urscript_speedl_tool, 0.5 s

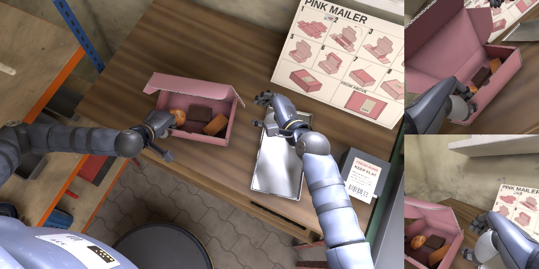R 106 803 388, -55 79 27, 18 -20 96, 42, tips 15 19 124, 21 75 126, 4 75 125, -12 76 121, -28 77 109. L -156 923 387, 6 99 13, -47 15 -87, 0, tips 16 -41 123, 22 -55 127, 4 -53 125, -13 -48 121, -27 -51 109. Base. Camera 981, -5 93 37, 100 6 0

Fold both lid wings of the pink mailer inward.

speedl(in_tool([-0.001, 0.003, 0.001, 0.00, 0.00, 0.00]), a=5) # right
rq_move(145) # right
set_thumb([0.000, 0.000, 0.000]) # right
set_index([0.000, 0.000, 0.000]) # right
set_middle([0.000, 0.000, 0.000]) # right
set_ring([0.000, 0.000, 0.000]) # right
set_little([0.000, 0.000, 0.000]) # right
speedl(in_tool([0.000, 0.000, 0.000, 0.00, 0.00, 0.00]), a=5) # left
rq_move(255) # left
set_thumb([-0.002, 0.002, 0.002]) # left
set_index([0.000, 0.000, 0.000]) # left
set_middle([0.000, -0.002, 0.000]) # left
set_ring([0.000, 0.000, 0.000]) # left
set_little([0.000, 0.000, 0.000]) # left
set_base([0.000, 0.000, 0.000])
